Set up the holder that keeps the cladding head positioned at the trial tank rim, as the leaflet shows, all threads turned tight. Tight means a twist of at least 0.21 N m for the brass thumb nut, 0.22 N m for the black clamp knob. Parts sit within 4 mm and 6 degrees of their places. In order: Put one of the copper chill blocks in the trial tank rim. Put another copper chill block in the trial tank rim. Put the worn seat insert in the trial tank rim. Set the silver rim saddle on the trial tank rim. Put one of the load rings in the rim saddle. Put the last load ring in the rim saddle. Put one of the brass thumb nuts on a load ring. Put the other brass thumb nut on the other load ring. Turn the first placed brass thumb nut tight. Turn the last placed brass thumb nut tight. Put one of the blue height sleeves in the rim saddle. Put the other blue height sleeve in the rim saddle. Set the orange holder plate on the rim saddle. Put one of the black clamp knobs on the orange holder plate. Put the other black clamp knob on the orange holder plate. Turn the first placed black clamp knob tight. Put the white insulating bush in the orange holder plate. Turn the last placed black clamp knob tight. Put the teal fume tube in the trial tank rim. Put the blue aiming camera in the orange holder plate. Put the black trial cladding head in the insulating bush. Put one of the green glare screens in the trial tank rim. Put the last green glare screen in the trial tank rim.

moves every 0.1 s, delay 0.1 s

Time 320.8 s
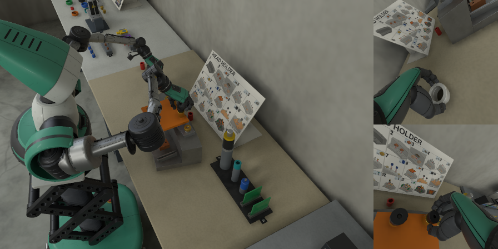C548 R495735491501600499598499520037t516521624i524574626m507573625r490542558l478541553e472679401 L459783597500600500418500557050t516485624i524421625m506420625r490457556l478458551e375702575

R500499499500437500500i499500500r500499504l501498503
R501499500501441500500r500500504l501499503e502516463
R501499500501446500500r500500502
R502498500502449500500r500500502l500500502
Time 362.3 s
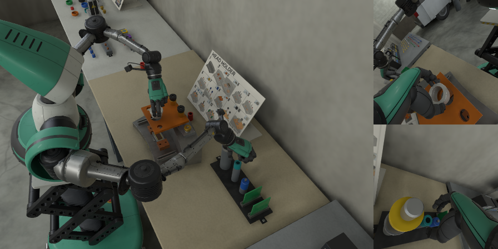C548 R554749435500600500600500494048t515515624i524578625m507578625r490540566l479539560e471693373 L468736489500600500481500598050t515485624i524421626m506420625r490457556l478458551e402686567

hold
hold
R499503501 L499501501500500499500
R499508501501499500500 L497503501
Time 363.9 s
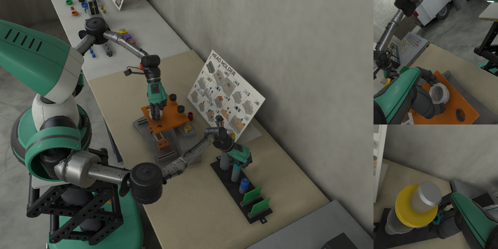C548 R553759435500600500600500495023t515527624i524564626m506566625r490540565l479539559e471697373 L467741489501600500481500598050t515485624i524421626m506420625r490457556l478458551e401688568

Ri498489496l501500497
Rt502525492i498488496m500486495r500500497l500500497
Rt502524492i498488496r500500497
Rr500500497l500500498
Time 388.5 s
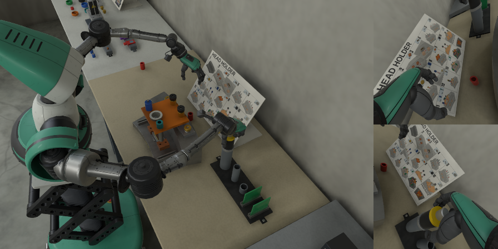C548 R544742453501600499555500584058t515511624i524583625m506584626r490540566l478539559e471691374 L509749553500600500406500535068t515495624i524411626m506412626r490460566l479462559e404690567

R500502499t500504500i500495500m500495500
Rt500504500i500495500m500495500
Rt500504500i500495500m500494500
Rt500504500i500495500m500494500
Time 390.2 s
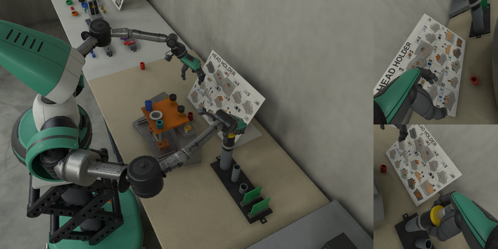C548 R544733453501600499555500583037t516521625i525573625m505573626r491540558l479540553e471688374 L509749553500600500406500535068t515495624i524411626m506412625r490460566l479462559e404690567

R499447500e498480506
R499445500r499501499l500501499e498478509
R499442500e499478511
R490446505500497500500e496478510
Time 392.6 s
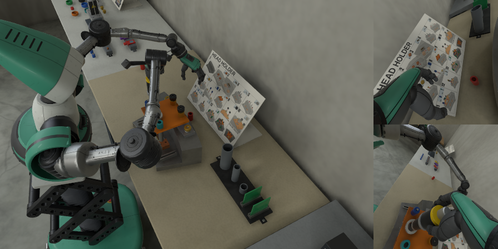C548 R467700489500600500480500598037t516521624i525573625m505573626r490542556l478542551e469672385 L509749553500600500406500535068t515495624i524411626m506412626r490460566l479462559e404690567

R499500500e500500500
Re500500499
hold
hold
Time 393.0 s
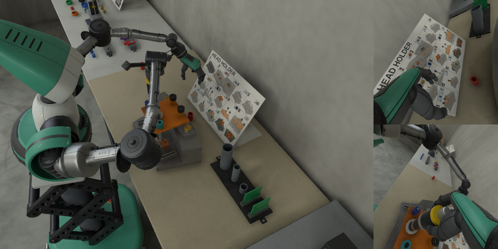C548 R467701489500600500480500598037t516521624i525573625m505573626r490542556l478542551e469672385 L509749554500600500406500535068t515495624i524411626m506412626r490460566l479462559e404690567

hold
hold
R499496499
hold
hold
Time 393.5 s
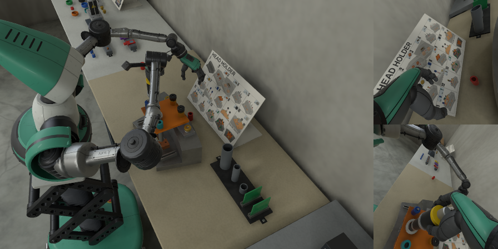C548 R467701489500600500480500598037t516521624i525573625m505573626r490542556l478542551e469672385 L509749554500600500406500535068t515495624i524411626m506412626r490460566l479462559e404690567

hold
R499500499501500499500
R499504499
R499506499
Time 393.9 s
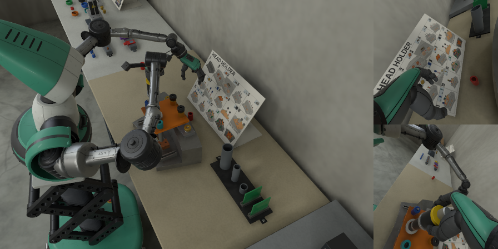C548 R467702489501600501480500598037t516521624i525573625m505573626r490542556l478542551e469673384 L509749554500600500406500535068t515495624i524411626m506412626r490460566l479462559e404690567

R499505499501499500500
R499504500
R499505500
R499506499
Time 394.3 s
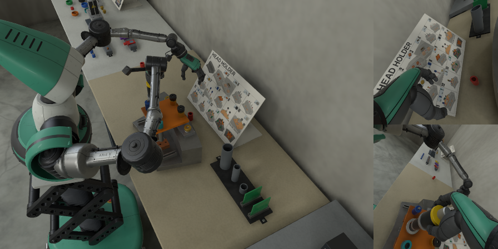C548 R467706489501600501479499598037t516521624i525573625m505573626r490542556l478542551e470675383 L509749553500600500406500535068t515495624i524411626m506412626r490460566l479462559e404690567

R499508499
R499506499
R499504500
R499502500e499497500
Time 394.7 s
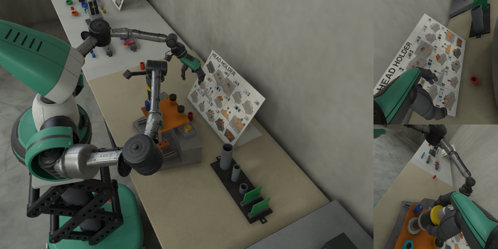C548 R467710489501600501479499598037t516521624i525573625m505573626r490542556l478542551e470676383 L509749553500600500406500535068t515495624i524411626m506412626r490460566l479462559e404690567

R499502500
R499501499
R499501499
Rt502536487i496480495m501481493r500501500
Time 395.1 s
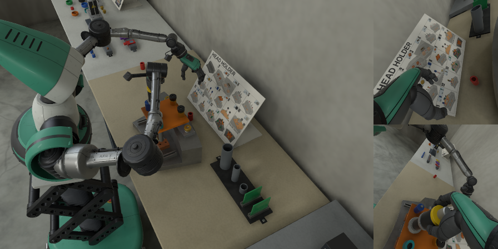C548 R467712489501600501479499598037t516521624i525573625m505573626r490542556l478542551e470676382 L509749554500600500406500535068t515495624i524411626m506412626r490460566l479462559e404690567

R499498500
hold
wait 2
R499500499
R499505499
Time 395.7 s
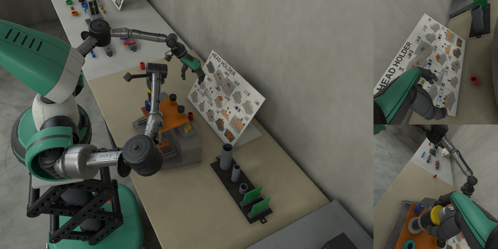C548 R467712489501600501479499598037t515521624i523573626m506573626r490543556l478542551e470676382 L509749554500600500406500535068t515495624i524411626m506412626r490460566l479462559e404690567

R500510499
R500513499
R500517499
R499521500
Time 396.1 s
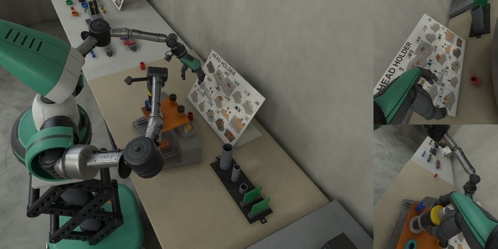C548 R467718489501600501479499598037t515521624i523573626m506573626r490543556l478542551e471679382 L509749554500600500406500535068t515495624i524411626m506412626r490460566l479462559e404690567

R499523500e502508499
R499523499e501506498
R500518499
R499512499
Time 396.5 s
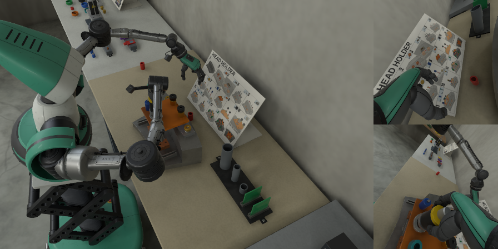C548 R467728489501600501479499598037t515521624i523573626m506573626r490543556l478542551e472683381 L509749554500600500406500535068t515495624i524411626m506412626r490460566l479462559e403690567

R499507500
R499507500t502528492i498485497m500485495
R500504500t500510498i499495499m500495498
R499503499t500499500i500501500m500501500
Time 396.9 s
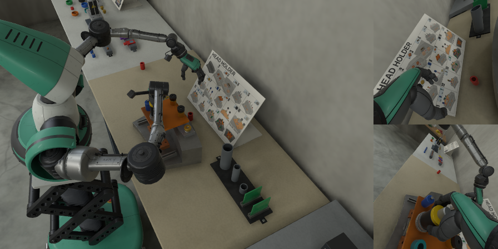C548 R467732489501600502479498598038t515520624i524573626m506573626r490543556l478542551e472684381 L509749553500600500406500535068t515495624i524411626m506412626r490460566l479462559e404690567

R499502499499500500500t500499500i500501500m500501500
R499500499t500499500i500502500m500502500
Rt500498500i500502500m500502500
Rt500494500i500505500m500505500r500499501l500499501
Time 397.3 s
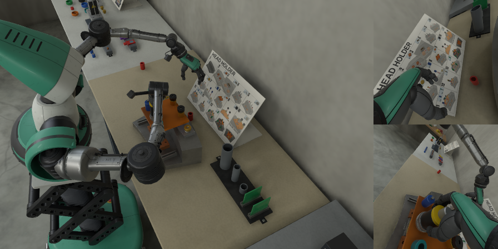C548 R467732489501600501479499598043t515518625i524576626m506576626r490543556l478542551e472684381 L509749554500600500406500535068t515495624i524411626m506412626r490460566l479462559e404690567

Rt500490500i500510500m501509500r500500503
R500499500t500493500i500507500m501507499r500498506l501498505
Ri500503500m500503499r500499503l501499504
Rr500497504
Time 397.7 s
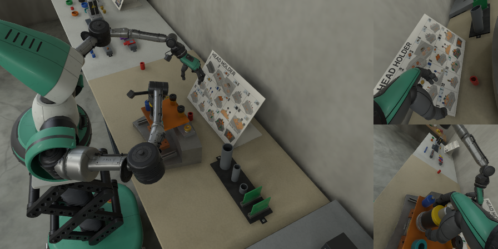C548 R467732489501600501479499598059t515510625i524584626m506584626r490542560l478540554e472684381 L509749553500600500406500535068t515495624i524411626m506412626r490460566l479462559e404690567

R500497500t500501500r500498504l500500502 L501496497
R500494499 L502491493
R500489499l500500502 L503485487
R500486500r500501501l500500502 L504480483
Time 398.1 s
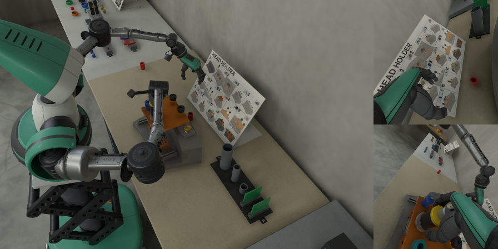C548 R467730489501600501479499598058t515510625i524584626m506584625r490539564l478540557e472683381 L510747552500600500406500535068t515495624i524411626m506412626r490460566l479462559e404689567

R499480500r500501501 L506475478
R499476500r500501501l500500502e498489501 L508470473
R500470500e497486501 L509465469e512481491
R501466499l501500501e497486501 L509462467e512479488
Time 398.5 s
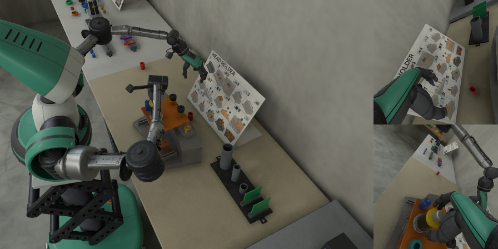C548 R467722489501600501479499598058t515510625i524584626m506584625r490540566l478539559e471680382 L512737542501600500406501535068t515495624i524411626m506412626r490460566l479462559e407684564

R507466489 L509461468e513477487
R514474475 L507469471e513484488
R524483459 L507473476e510488490
R531492448 L506478480
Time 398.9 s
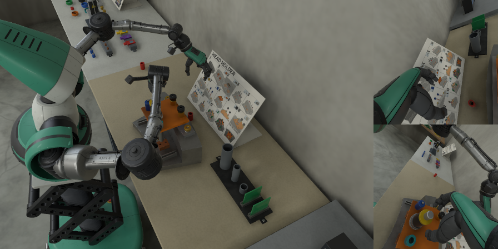C548 R471710483501600501479499598058t515510625i524584626m506584625r490541566l479540560e469677375 L515723530500600500406500535068t515495624i524411626m506412626r490460566l479462559e411677559

R535499440 L504484485
R537500438 L503488489
R537500437e483512460 L501493494
R537500437e481508465
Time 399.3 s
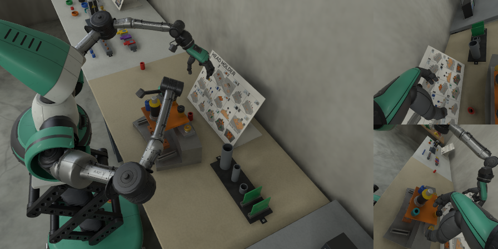C548 R484709459501600502479499598058t515510625i524584626m506584625r490541566l479540560e463684358 L517717524500600500406500535068t515495624i524411626m506412626r490460566l479462559e413675557

R536500438
R536500440
R532502445
R529502451
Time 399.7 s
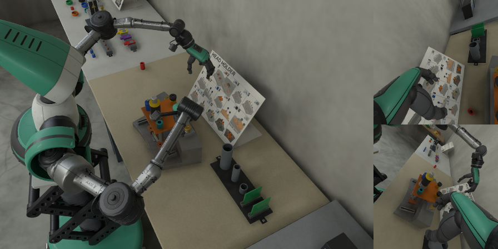C548 R498709434501600502479499598058t515510625i524584626m506584625r490541566l479540560e456687348 L516716524500600500406500535068t515495624i524411626m506412626r490460566l479462559e413675557

R523505461
R519508469
R512511480
R507512489e495500495
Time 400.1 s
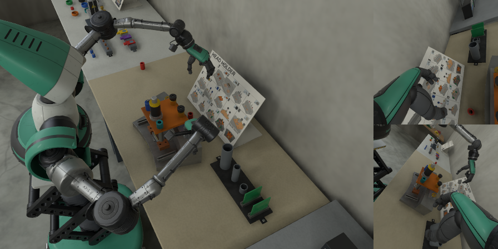C548 R507711419501600502479499598058t515510625i524584626m506584625r490541566l479540560e454690345 L517717524500600500406500535068t515495624i524411626m506412626r490460566l479462559e413675557

R502509496e497499497
R500503499
hold
R500499500500501499500
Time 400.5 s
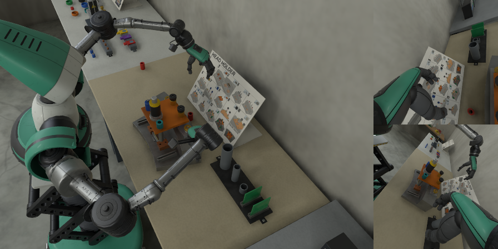C548 R508714417501600501479499598058t515510625i524584626m506584625r490541566l479540560e453689344 L516717524500600500406500535068t515495624i524411626m506412626r490460566l479462559e413675557

hold
hold
B500499500
B499495502
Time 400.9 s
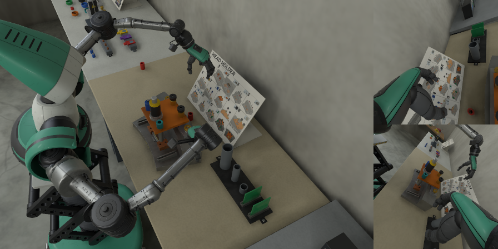C548 R508714417502600501480499598058t515510625i524584626m506584625r490541566l479540560e453690344 L517716524500600500406500535068t515495624i524411626m506412626r490460566l479462559e413675557

B498487504
B497479506
B497472508
B496465511
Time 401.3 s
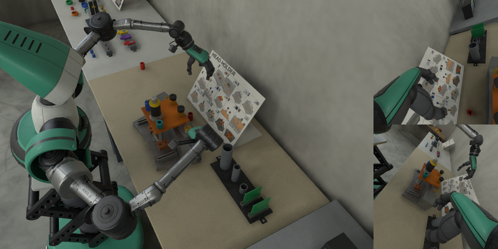C548 R509714414502600501479500598058t515510625i524584626m506584625r490541566l479540560e456690338 L516717521500600500406500534068t515495624i524411626m506412626r490460566l479462559e413675551

B495458513
B494453515
B494448516
B493444517
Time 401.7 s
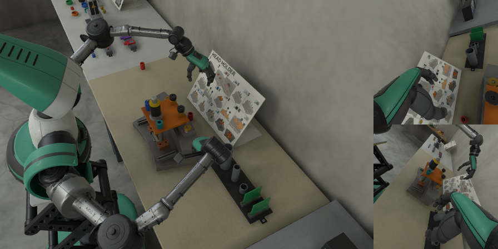C548 R513714401502600501475499597058t515510625i524584626m506584625r490541566l479540560e463690323 L516717509500600500405500530068t515495624i524411626m506412626r490460566l479462559e411675534

B493441518
B493440519
R500499500 B493439519
B492439519
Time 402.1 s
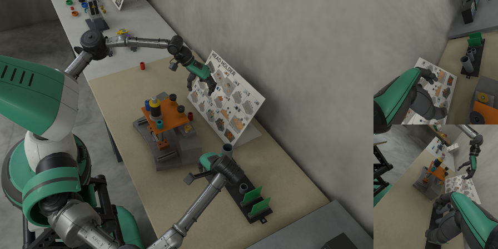C548 R519714384501600501470499595058t515510625i524584626m506584625r490541566l479540560e473690304 L517716492500600500403500525068t515495624i524411626m506412626r490460566l479462559e411675512

B493440518
B493443518
B494447516
B494452515
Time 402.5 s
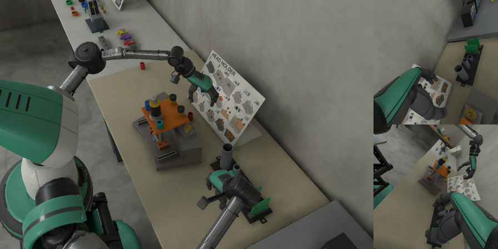C548 R525714368501600502465499594058t515510625i524584626m506584625r490541566l479540560e484689286 L518716475500600500402500520068t515495624i524411626m506412626r490460566l479462559e411675490

B495457513
B495463512
B496470509
B497477507
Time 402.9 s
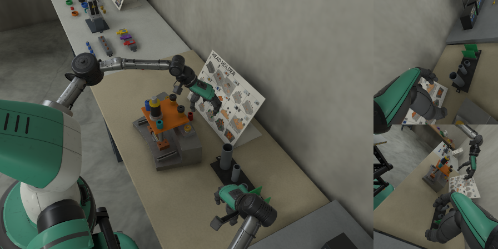C548 R531714357501600502462499592058t515510625i524584626m506584625r490541566l479540560e491689274 L519716464500600500401500517068t515495624i524411626m506412626r490460566l479462559e412675476

B498485504
hold
hold
hold
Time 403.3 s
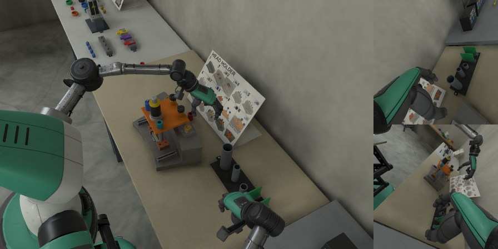C548 R532714353501600502461499592058t515510625i524584626m506584625r490541566l479540560e493689271 L520716460500600500401500516068t515495624i524411626m506412626r490460566l479462559e412675473

L502504495502502500500t500495500i500504500m500505500
L506508486505505499500t500489500i500509500m500511500
L510513477508508498500t500488500i500511500m500512500
L513517473511509498500t500489500i500511500m500512500
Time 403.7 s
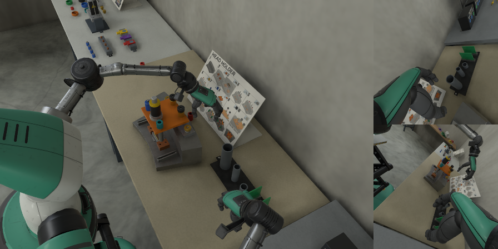C548 R532714354501600501461499592058t515510625i524584626m506584625r490541566l479540560e493689271 L521719457501600504402500520055t515488624i524418626m506419626r490460566l479462559e414675472

L516523466513512497500t500490500i500512500m500511500
L518527460516514495500t500491500i500506500m500506500e522498487
L521532452518517493500t500497500i500506500m500505500e524496483
L524534446520519491500t500497500e528497479
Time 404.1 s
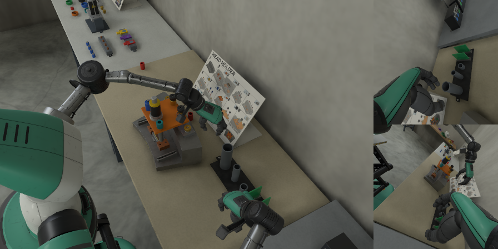C548 R532714354501600501461499592058t515510625i524584626m506584625r490541566l479540560e493689271 L528728444509597523407500537031t515476624i524429626m506431626r490460566l479462559e422674467

L525538444520520490500t500498499i500504499m500503499l500499500e531502476
L525537444519520488500t501492498i500505498m500504498r500500498l500499499
L523541445518520487500t500499500i500501500m500499500r500500501l500500501
L524538446517520485500i500499501m500498501r500500501
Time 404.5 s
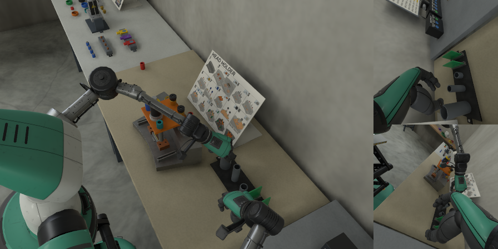C548 R532714354501600501461499592058t515510625i524584626m506584625r490541566l479540560e493690271 L538743422531585542421499561021t515471623i524435624m506435624r490460565l478461559e435677456

L523539448516520484500i500498501
L523537450515520483500i500499500
L521533455512518484500
L518529461510515486500
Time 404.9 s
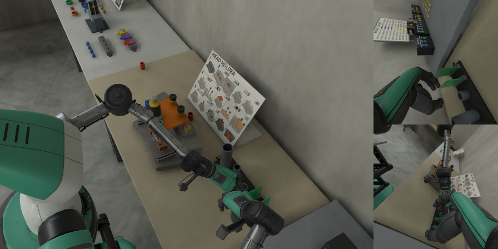C548 R532714354501600501461499592058t515510625i524584626m506584625r490541566l479540560e493690271 L548757401560566545440500580026t515474624i524433625m506432626r490460566l478461560e445693447

L515524469508512488500
L512520476506510489500
L509514484504507492500e502526490
L506510490502505494500e501517493
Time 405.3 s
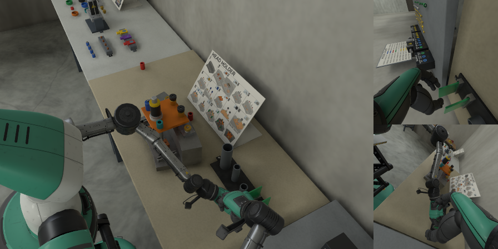C548 R532714354501600501461499592058t515510625i524584626m506584625r490541566l479540560e493690271 L554766388576551540454499589026t515474624i524433625m506432626r490460566l478461560e448706441

L504504495e500509496
hold
hold
hold
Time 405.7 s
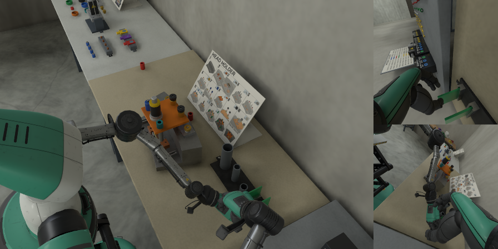C548 R532714354501600501461499592058t515510625i524584626m506584625r490541566l479540560e493689271 L555768386579548538457500590026t515474624i524433625m506432626r490460566l478461560e448708440

hold
L504502501
L509506503501501500500
L514509505501501499500
L517511506
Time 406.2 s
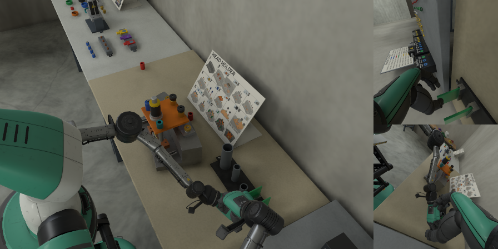C548 R532714354501600501461499592058t515510625i524584626m506584625r490541566l479540560e493689271 L558769387580547538457500590026t515474624i524433625m506432626r490460566l478461560e449711437

L517510507
L515509507t500497500i500503500m500503500
L511506506t500495500i500505500m500506500
L507504503t500495500i500505500e500509494
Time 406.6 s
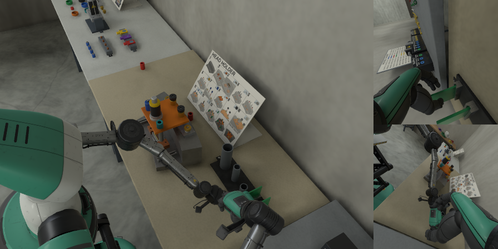C548 R532714354501600501461499592058t515510625i524584626m506584625r490541566l479540560e493689271 L565774389580547538458500591023t515472624i524434625m506434626r490460566l478461560e450715432

L503501502t500496500i500505500m500506500e499506498
Lt500496500i500505500m500506500
Lt500496500i500505500m500506500
Lt500496500i500506500m500506500
